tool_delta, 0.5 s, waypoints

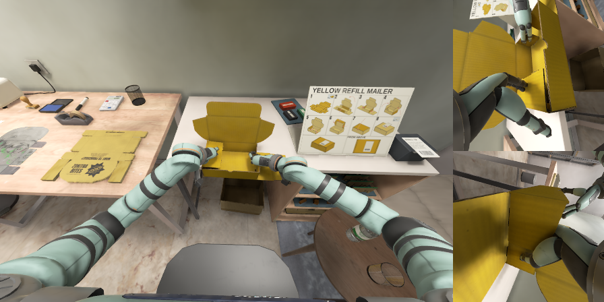R 129 534 418, -2 55 83, -100 -5 1, 0, tips 11 34 104, 18 43 105, 1 43 104. L -84 495 368, -30 88 36, -77 0 -64, 81, tips 13 10 103, 17 -91 104, 3 -89 106. Base. Head 1 47. Camera 573, 0 77 64, 100 0 0

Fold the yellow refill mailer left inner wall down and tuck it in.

R504500505500501500500t505526487i498480489m503490495 L489492514533504529473t500475503i500515504m500507501
